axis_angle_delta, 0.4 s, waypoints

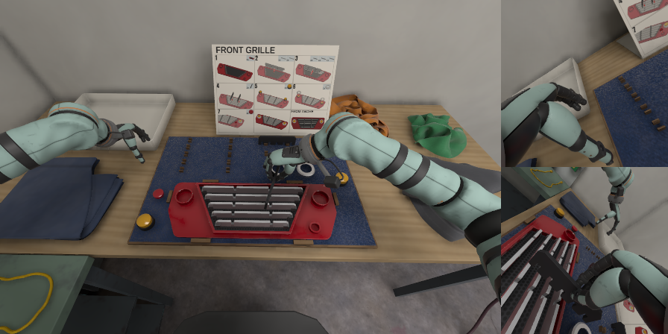R 475 -63 112, 5 13 -99, 26 96 14, 2, tips 13 31 104, 18 46 105, 4 45 105. L 580 311 108, 4 -21 -98, -98 -18 0, 74, tips 12 4 105, 18 -82 106, 3 -82 105. Base. Head 0 41. Camera 167 1 539, 62 0 -78, 0 -100 0

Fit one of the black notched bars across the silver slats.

right position: -2.8 0.7 -1.0; rotation: -0.01 0.02 1.00 13.5; gripper: 0.0; thumb: 0.0 1.0 -0.4; index: -0.1 -0.5 -0.2; middle: 0.0 -0.4 -0.2
left position: 0.0 0.0 0.0; gripper: 7.4; thumb: 0.0 0.0 0.0; index: 0.0 0.0 0.0; middle: 0.0 0.0 0.0
base: 0.0 0.0 0.0
